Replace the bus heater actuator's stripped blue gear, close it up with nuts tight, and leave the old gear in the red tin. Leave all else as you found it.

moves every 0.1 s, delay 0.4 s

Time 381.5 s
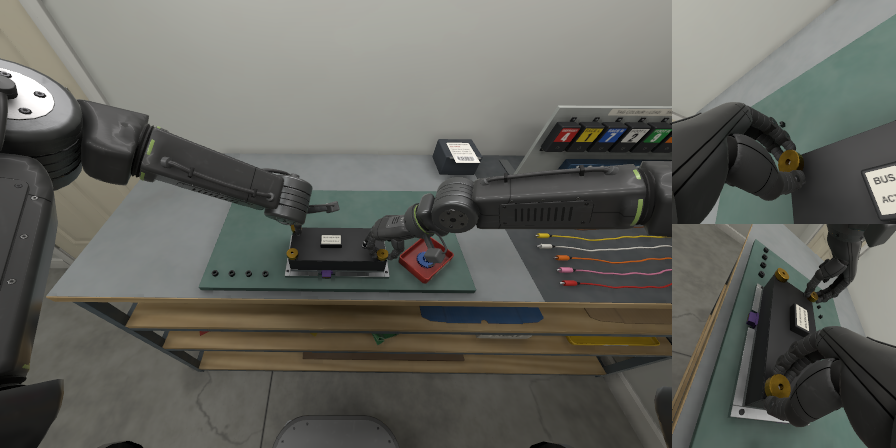C548 R525615332502600499413502549019t512523604i521554605m506555605r492534551l483533546e605540289 L476615353500600500523499403019t514476604i520444605m505444605r492466551l483467546e421529308 E500549

R499498499502554500500r499501499l500501499e462493529 L499499499501551499500e493498495
R499498499501548500500e453473530 L499499500501546499500
R499498499501548499500e441453530 L499499501502544499500t499487496m501510497r499499499l500499499
R499498499501549499500e431441525 L499499501501546498500
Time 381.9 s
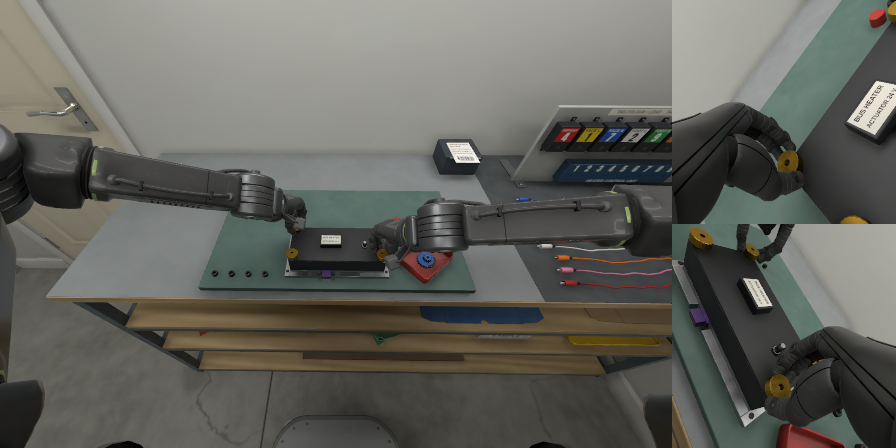C548 R525615332501600498464502593019t512523604i520554605m506556605r492534549l482533544e603548292 L476615353499600499459499409019t513476604i520444605m504444605r492466549l482467545e405536302 E500549

R500498499501553498500t503512497r500501499l500501499e424443519 L499499500500550498500
R501498499500558498500e424452511 L499499499500555498500
R501498499500562498500e429465506 L500499499500559498500
R501498499500564499500e438476502 L500499499500561498500
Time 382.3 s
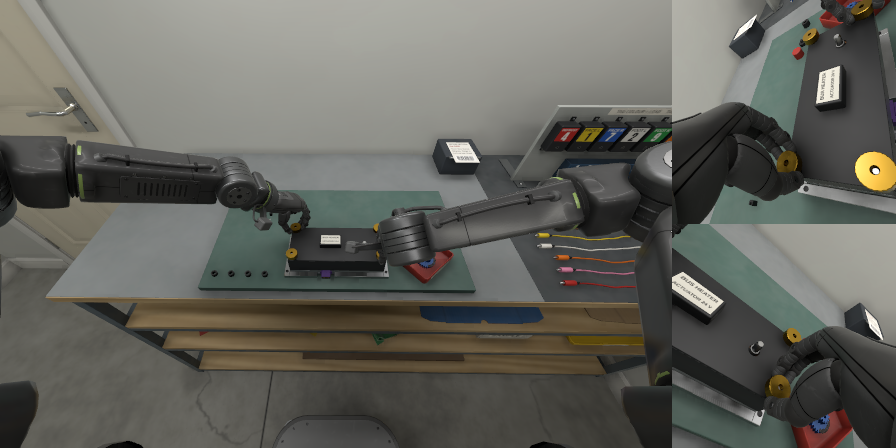C548 R524615333499600499530501596019t512523604i520554605m506555605r491535548l482534543e583536304 L475615353498600500413498450019t513476604i520445605m505445605r492465548l482465543e402541301 E500549

R500498499501560499500e449487501 L501499499499557499500
R500498499501551499500e462493500 L501499498499549499500e543506520
R500498499500537499500e475498500 L501499498499536500500
R500498499500521500500 L501499498499521500500
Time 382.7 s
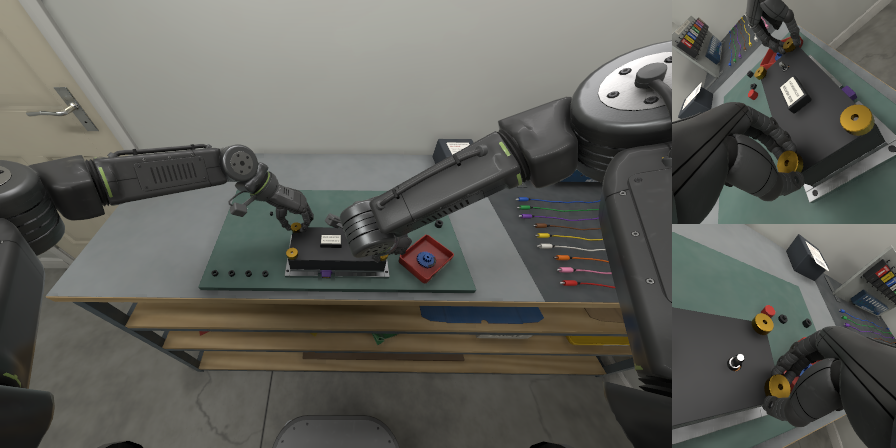C548 R525615333499600499576501564019t513523604i520554605m506555605r491536547l482535542e566525307 L476615353499600501400499503019t513476604i520445605m505444606r491465547l482465543e405550303 E500549

hold
L501499498500503500500
R500498499500501500500
Lt499484496i499505499m500507497r500499499
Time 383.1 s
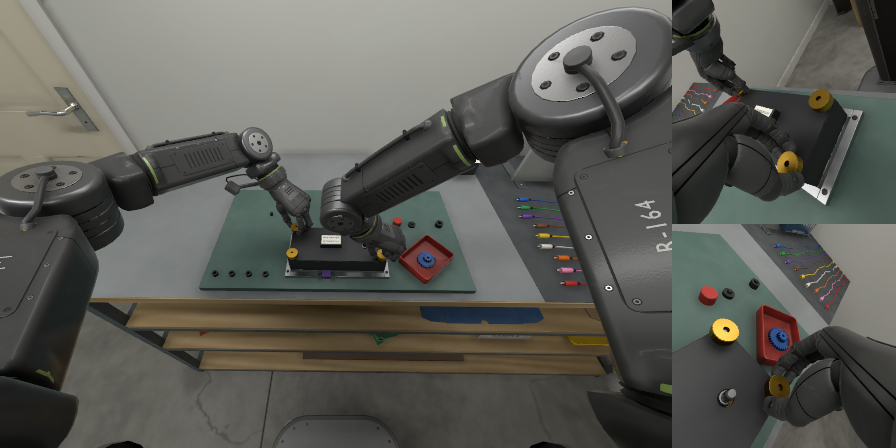C548 R525615332500600500600500508019t513523604i520554605m506555605r491536547l482535542e552521307 L476615353501600501418500558019t512477604i520446605m505445606r491465547l482465543e417554309 E500549

hold
Rt501510497i499494498m499495498 Lt499487497i499504499m500506498r500499500
R500498499500498500500t500504499i500498499m500498499e497498499 L501499499500498500500t500495498i500502499m500502499r500500501
R500498499500495500500t500499500i500501500m500501500e494495498 L501499499500495500500t500501500i500499500m500499500r500501500e500497500
